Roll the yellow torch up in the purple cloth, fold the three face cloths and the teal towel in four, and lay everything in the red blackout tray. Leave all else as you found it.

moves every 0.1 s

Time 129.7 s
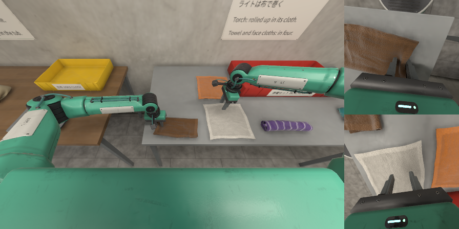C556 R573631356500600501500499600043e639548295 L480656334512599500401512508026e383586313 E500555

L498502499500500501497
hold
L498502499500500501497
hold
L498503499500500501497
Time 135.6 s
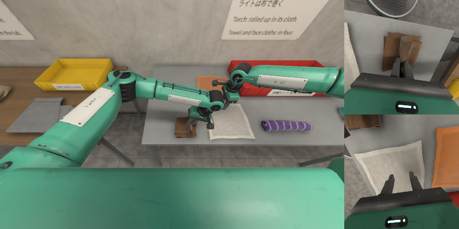C556 R573631355500600500500500600043e639548295 L523643330463593503407463506010e454573330 E500555

L513514498501500504500
L510511498501500503500
L506507499
hold
hold
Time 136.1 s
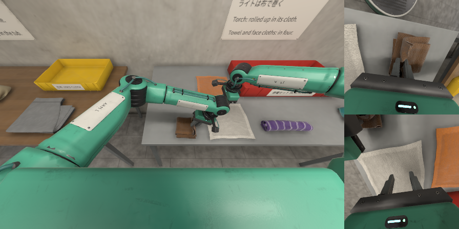C556 R573631355500600500500500600043e638548295 L529650330458591503409458506010e462577327 E500555

hold
hold
L499497499500500500540
L499496499500500500540
L499495499500500500540
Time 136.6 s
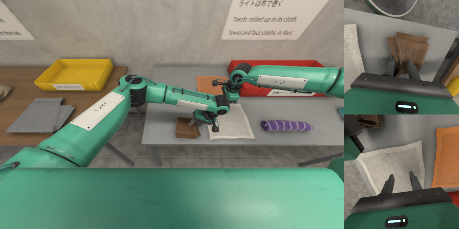C556 R573631355500600500500500600043e638548295 L529649330458591503409458506045e462576328 E500555

L499495499500500500530
hold
hold
hold
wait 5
R495499501500500500496 L503488498500500500496
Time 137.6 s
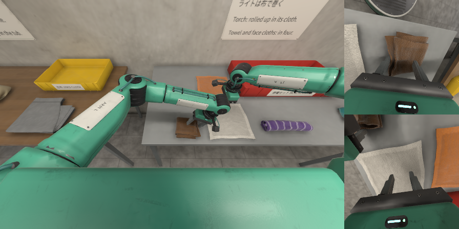C556 R573631355500600500500500600043e638548295 L529648330458591503409458506064e461576328 E500555

R490499503 L506478499500501500500
R485500504 L501472505499507499496e498480504
R482501505 L491473512498512497500
R480500506 L480480517496516496496
R480500507500500499497 L473488518496517496500
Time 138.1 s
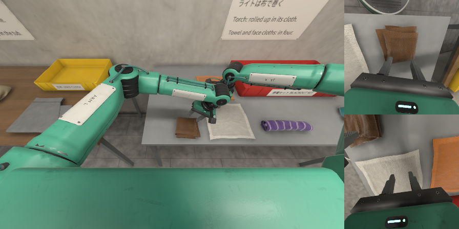C556 R564631359500600500500500600036e633548301 L525636336463593506411462525052e456567330 E500555

R480500507 L471492519496518497496
R481500506 L471493518496518497500
R481500506 L472493518495518496496
R481501506 L471493518495518496500
R480501506 L471493519496518496496
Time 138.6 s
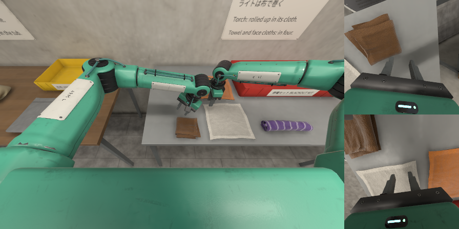C556 R555632362500600500500500600036e626549308 L511633346472596510422472556040e437563333 E500555

R481500506 L471493518496519496500e463491499
R481500506 L471493518496519496496e465491498
R481500507 L472494518496518496500
R481501506 L473497518496518496500
R480499507 L473498518496518496500
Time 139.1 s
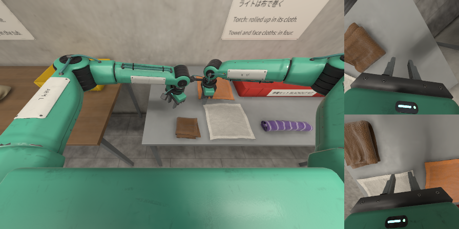C556 R545633366500600500500500600036e619550314 L497630356483598510443482580036e418560332 E500555

R480501506 L473502517496518497500
R481501506e481500512 L474504517495518497500
R481501506 L475504517495518496500
R481500506 L475504517496518496500
R481500506 L475504517496519496500
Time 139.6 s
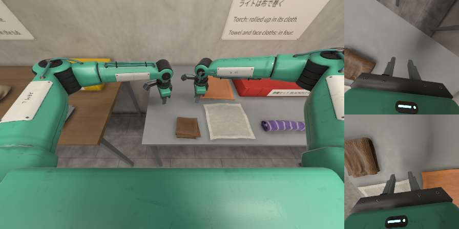C556 R535634370500600500500500600036e610550320 L484632365492600506472492596036e404561328 E500555

R481500506 L476504517496518496500e482503493
R483501506 L477503515496517496500e485501494
R485501505 L480503513497515497500
R488500503 L484502510498512497500
R492499502 L489501507498508498500
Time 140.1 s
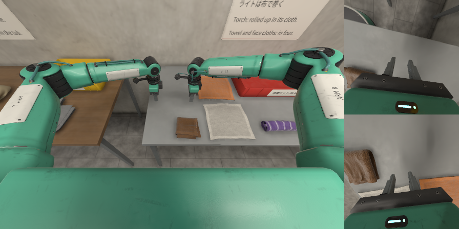C556 R528635373500600500500500600036e602551324 L474635372499600501497499600036e396563325 E500555

R495499500 L494500503499504499500
L499500500500502500500
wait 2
L500499499
hold
R501499499
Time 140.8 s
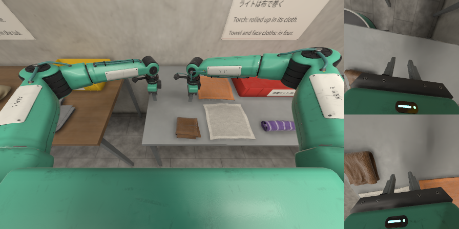C556 R527635373500600500500500600036e601551324 L473635374500600500501500600036e395563324 E500555

hold
L501499499
hold
hold
hold
B500498500
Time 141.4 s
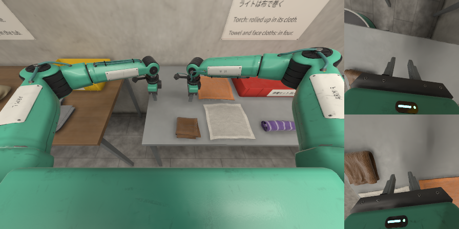C556 R527635373500600500500500600036e602551324 L473635374500600500501500600036e395563324 E500555

B500490500
R501499499 B500479500
B500468501
B501458500
B501449500
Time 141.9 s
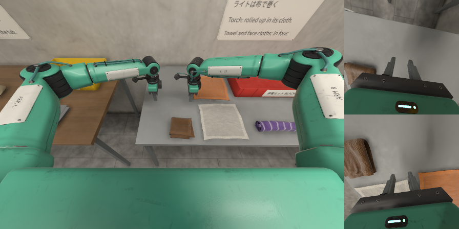C556 R528635373500600500500500600036e603551324 L474635374501600500501500600036e397563325 E500555

B501442500
B500437501
B500432501
B500431500
B501431500
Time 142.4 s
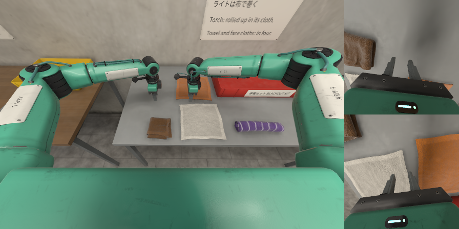C556 R527635373500600500500500600036e602551324 L473635374500600500501500600036e395563324 E500555

B501433500
B501437500
L499499499 B500443500
B500450500
B500459501
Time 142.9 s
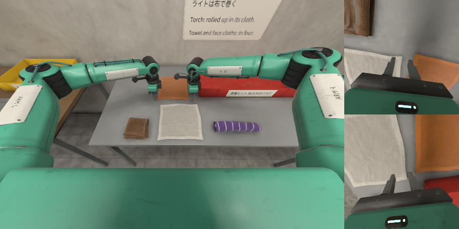C556 R527635373500600500500500600036e601551324 L473635374500600500501500600036e394563324 E500555

B501469500
B501480500
hold
hold
hold
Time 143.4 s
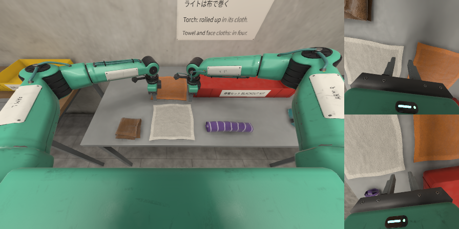C556 R527635373500600500500500600036e601551324 L473635374500600500501500600036e394563324 E500555

hold
hold
hold
hold
hold
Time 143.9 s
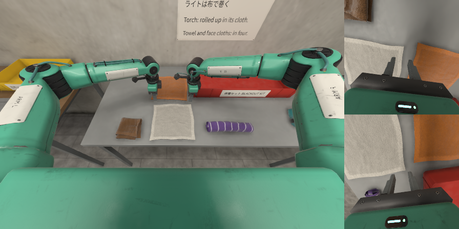C556 R527635373500600500500500600036e601551324 L473635374500600500501500600036e395563324 E500555

R499511499498500500500 L499512497498500500500
R499523499495500500500 L500524494495500500500
R499530499494500500500 L500532494494500500500
R499529499496500500500 L500530496496499500500
R499529498498500500500 L500530496498499500500
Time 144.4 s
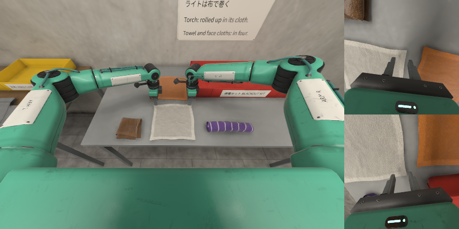C556 R527646373500600493500507600036e598559325 L473647372500600493500507600036e398570324 E500555

R500526498499500500500 L500528497499500500500e509515501
R500518499 L500519498e507509501
R500509500 L500509499
R500504500 L500505499
R500504499 L500504499
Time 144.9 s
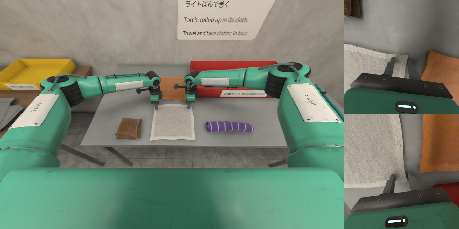C556 R527655373500600492500508600036e596564326 L473656371500600492500508600036e400574324 E500555

hold
hold
R500502498500500500497 L500502499500500500497
hold
R500501499500500500497
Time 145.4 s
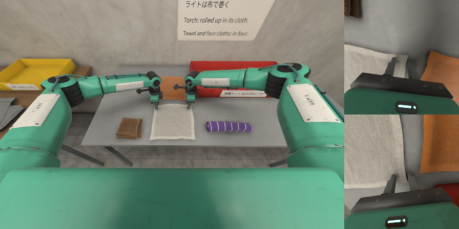C556 R527655374500600493500507600033e596564326 L473656372500600492500508600033e400575325 E500555

L500501499500500500497
R500501499500500500497
L500501499500500500497
R500501499500500500497
L500502499500500500497
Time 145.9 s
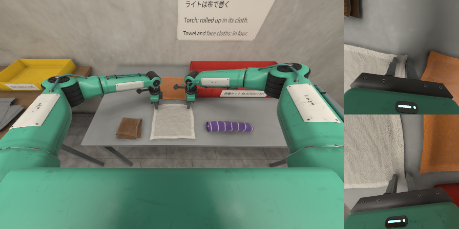C556 R527655374500600492500508600025e596564326 L473656372500600492501508600027e400575325 E500555

R500501499500500500497
L499501499500500500497
R500502499500500500497
L499502500501500500497
R500501499500500500497
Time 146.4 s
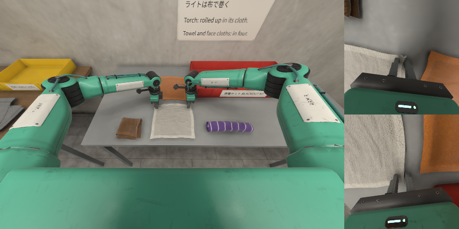C556 R527655374500600492500508600020e596564326 L473656372500600492501508600019e400575325 E500555

L500502499500500500497
R500502499500500500497
L500502499500500500497
R500502499501500500497
L499502500501500500497
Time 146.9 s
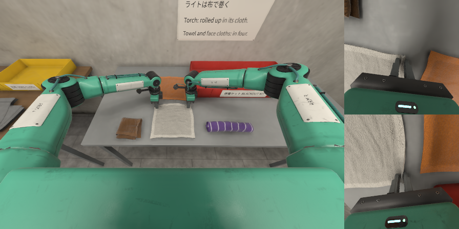C556 R527655374500600492500508600012e596564327 L473656372500600492501508600013e400575325 E500555

hold
L499502499500499501497
hold
L500502499500500500500
hold
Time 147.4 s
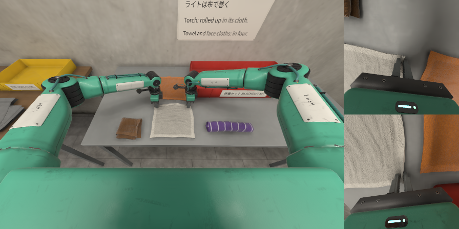C556 R526655374500600492500508600012e596564327 L473656372500600492501508600007e400575325 E500555

hold
R500501499500500500497 L499502499500500500497
L499501499
R500501499500500500497
hold
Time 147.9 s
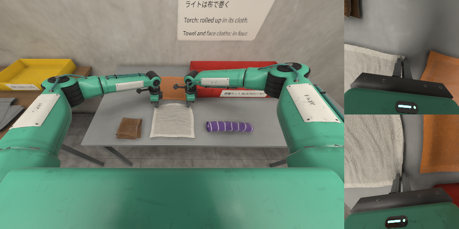C556 R526655374500600492500508600006e596564326 L473656372500600492501508600005e400575325 E500555

R501502499500500500497
L500501499500500500505
hold
hold
R502497495501501500500 L500496494502500500500
R502491489503501500505 L500489489503500500500
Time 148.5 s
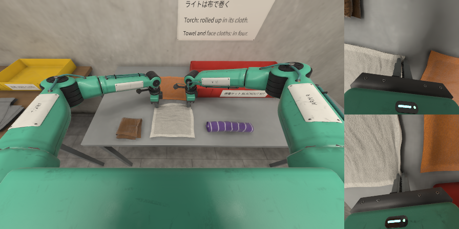C556 R526654373500600493500507600003e596563326 L473656371500600493501507600005e399574324 E500555

R501484483504500500500 L499482484504500500500
R500479480505500500500 L500478480505500500500
R500478478505500500500 L500478478506500500500
R500479478505500500500 L500480478506500500500e487486496
R500481479505500500500 L500481479505500501500e490487497
